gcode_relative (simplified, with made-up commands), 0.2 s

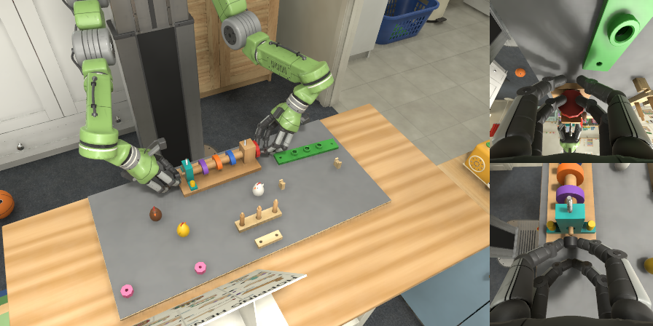R 453 -136 47, -1 56 -83, 100 2 0, 15, tips 18 -16 146, 18 15 145, -18 5 145, -18 -4 145. L 448 159 46, 1 -57 -82, 100 1 0, 14, tips 18 15 147, 18 -15 147, -18 -15 147, -18 15 146. Base. Camera 1131 -249 869, -59 30 -75, 43 90 2

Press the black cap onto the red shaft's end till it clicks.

T1 G91 G1 X0.1 Y4.5 Z-0.5 A0.5 B0.0 C0.0 S0.5
T1 M100 (thumb) 0.0 5.1 -4.0
T1 M100 (index) 0.0 -6.1 -6.0
T1 M100 (middle) 0.0 -5.7 -7.2
T1 M100 (ring) 0.0 5.6 -6.5
T2 G91 G1 X-0.2 Y-2.2 Z0.0
